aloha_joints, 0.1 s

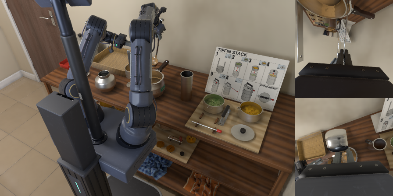R joints -46 40 -25 66 -13 56 42, 606 11 395, 50 8 -86, -17 -97 -19, 15. L joints -18 51 -61 82 93 97 54, 589 174 311, 32 -89 -31, 94 34 0, 3. Torso joints 586. Base. Camera -536 -653 1012, 64 44 -63, 52 -85 -7
[-0.306, 0.894, -1.058, 1.435, 1.629, 1.699, 0.939, 0.03, -0.811, 0.698, -0.439, 1.159, -0.221, 0.978, 0.734, 0.13, 0.586, 0.000, 0.000, 0.000]

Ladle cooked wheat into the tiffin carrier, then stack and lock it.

[-0.305, 0.894, -1.057, 1.434, 1.628, 1.702, 0.946, 0.01, -0.810, 0.697, -0.439, 1.159, -0.220, 0.979, 0.734, 0.00, 0.586, 0.000, 0.000, 0.000]
